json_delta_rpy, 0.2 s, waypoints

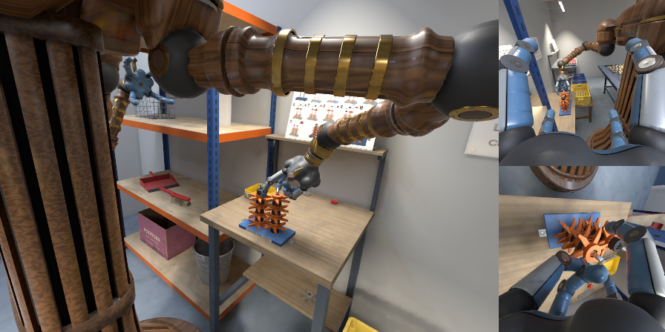R 469 -265 159, -4 49 -87, 66 67 35, 24, tips 0 23 146, 72 0 185, 0 66 184, 27 1 109. L 300 303 550, -6 -100 4, -74 7 67, 195, tips 0 110 179, 110 0 179, 0 -110 179, -110 0 179. Base. Camera -200 -653 495, 74 61 -28, 65 -76 4

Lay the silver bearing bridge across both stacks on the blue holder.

{"right": {"position": {"x": 4.4, "y": -0.9, "z": 2.8}, "rotation": {"roll": 0.0, "pitch": 0.0, "yaw": -0.8}, "grip": 0.16, "thumb": {"thumb_x": 0.0, "thumb_y": 3.5, "thumb_z": -5.4}, "index": {"index_x": 11.0, "index_y": 0.0, "index_z": -1.0}, "middle": {"middle_x": 0.0, "middle_y": 11.0, "middle_z": -0.1}, "ring": {"ring_x": -1.1, "ring_y": -0.9, "ring_z": 4.2}}, "left": {"position": {"x": -0.1, "y": 0.1, "z": 0.0}}, "base": {"forward": -0.2, "left": 0.1, "turn_left": 0.0}}
